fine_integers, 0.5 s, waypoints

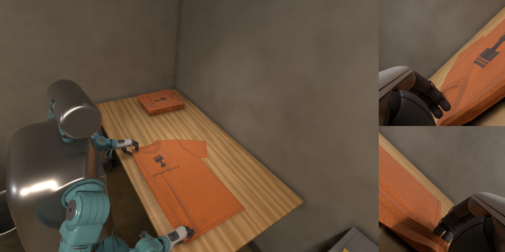R 389 -306 824, 47 0 -88, 88 1 47, 26, tips 15 27 124, 21 68 125, 4 68 125. L 388 313 824, 47 0 -88, -88 0 -47, 25, tips 15 -27 124, 21 -67 126, 4 -67 125. Base. Camera 75 -666 1788, 48 65 -59, 84 -53 10
38904,-30589,82418,19391,19545,4890,2591,1499,2679,12434,2135,6774,12532,402,6765,12514,38778,31276,82418,-19479,19407,-4881,2547,1520,-2675,12429,2127,-6722,12551,414,-6723,12522,0,0,0

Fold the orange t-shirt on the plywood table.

37618,-30626,85215,20850,20783,2857,4699,1494,1561,12433,2135,7675,12532,402,7765,12514,37453,31293,85137,-20866,20739,-2801,4745,1512,-1531,12444,2127,-7722,12551,414,-7723,12522,-10,62,-2
